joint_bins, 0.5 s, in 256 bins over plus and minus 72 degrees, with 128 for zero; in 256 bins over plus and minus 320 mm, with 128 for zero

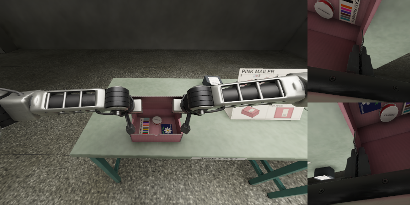R joints 93 40 -107 123 -131 74 95, 456 -125 162, 55 0 -84, 4 100 2, 2. L joints 76 37 -89 121 -137 87 89, 455 100 160, 55 1 -84, -5 100 -3, 2. Torso joints 449. Base. Head 0 43. Camera 122 0 528, 73 0 -68, 0 -100 0

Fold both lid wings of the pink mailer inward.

114 126 115 140 79 140 153 0 118 128 110 140 82 132 149 0 129 128 128 128 128 128
